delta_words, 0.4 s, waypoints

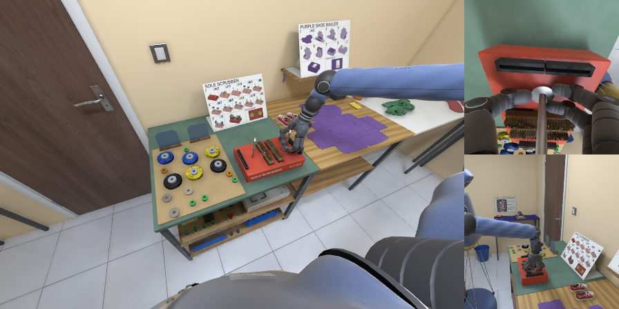R 285 615 622, -29 95 -10, 33 0 -94, 27, tips 0 -27 158, 15 26 160, -15 18 157. Head -12 47. Camera 1453, 0 73 68, 100 0 0

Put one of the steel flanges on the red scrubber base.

R left 2 up 26 near 1 tipaway 0 open 6t500496500i500503501m500504500
